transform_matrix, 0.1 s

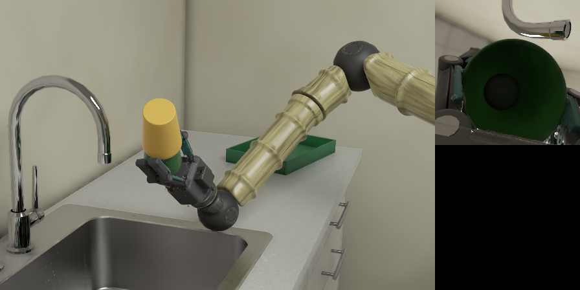R 767 -236 233, 45 53 72, 16 75 -65, 72. Camera 504 1054 598, 11 -96 -26, -99 -12 3
matrix: 0.878 0.158 0.452 0.767 -0.406 0.746 0.528 -0.236 -0.253 -0.647 0.719 0.233; gripper: 0.072

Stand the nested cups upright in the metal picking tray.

matrix: 0.832 0.202 0.516 0.768 -0.510 0.644 0.570 -0.235 -0.218 -0.738 0.639 0.216; gripper: 0.066
